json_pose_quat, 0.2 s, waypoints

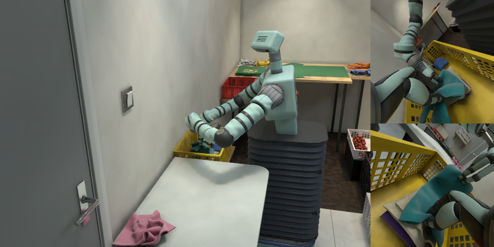R 447 32 67, 0 3 -100, 1 100 3, 2, tips 9 28 105, 16 42 105, 3 43 104. L 448 129 157, -1 -4 -100, 1 100 -4, 4, tips 13 -26 105, 18 -42 106, 4 -43 104. Base. Camera -18 1933 997, 27 -89 -36, -96 -28 -3
{"right": {"position": [0.447, 0.032, 0.067], "rotation": [0.001, 0.003, 1.000, 0.017], "gripper": 0.002, "thumb": [0.009, 0.028, 0.105], "index": [0.016, 0.042, 0.105], "middle": [0.003, 0.043, 0.104]}, "left": {"position": [0.448, 0.129, 0.157], "rotation": [0.003, -0.004, -1.000, 0.021], "gripper": 0.004, "thumb": [0.013, -0.026, 0.105], "index": [0.018, -0.042, 0.106], "middle": [0.004, -0.043, 0.104]}, "base": [0.000, 0.000, 0.000]}

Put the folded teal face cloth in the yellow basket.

{"right": {"position": [0.447, 0.032, 0.066], "gripper": 0.000, "thumb": [0.014, 0.050, 0.096], "index": [0.016, 0.029, 0.099], "middle": [0.004, 0.037, 0.101]}, "left": {"position": [0.448, 0.129, 0.155], "rotation": [0.002, -0.004, -1.000, 0.021], "gripper": 0.000, "thumb": [0.015, -0.051, 0.096], "index": [0.016, -0.027, 0.099], "middle": [0.004, -0.037, 0.101]}}
